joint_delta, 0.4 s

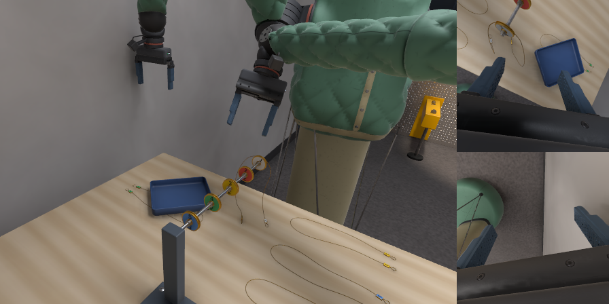R joints 143 15 106 143 -108 -33 -141, 200 -629 185, 0 0 -100, 0 -100 0, 110. L joints 96 1 -96 131 -119 99 -43, 448 -211 206, 55 -9 -83, 9 -98 16, 75. Torso joints 654. Camera 1076 -40 473, -84 -29 -47, -36 93 7

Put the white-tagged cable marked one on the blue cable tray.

R500498501501500500501500 L527439437521477498603500
